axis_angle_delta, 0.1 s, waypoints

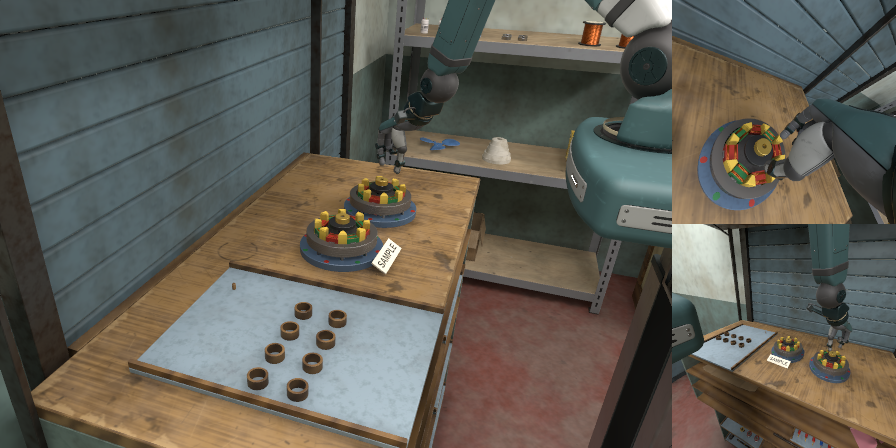R 491 -319 126, 2 3 -100, 75 -66 -1, 26, tips 15 18 124, 15 76 126, 6 44 74. Base. Camera 270 846 571, 25 -85 -46, -95 -30 3

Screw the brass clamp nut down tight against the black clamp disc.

position: -0.3 -0.3 0.4; rotation: -0.28 0.49 0.82 24.9; thumb: 0.0 0.0 0.0; index: 0.0 0.0 0.0; middle: 0.0 0.0 0.0
base: 0.0 0.0 0.0
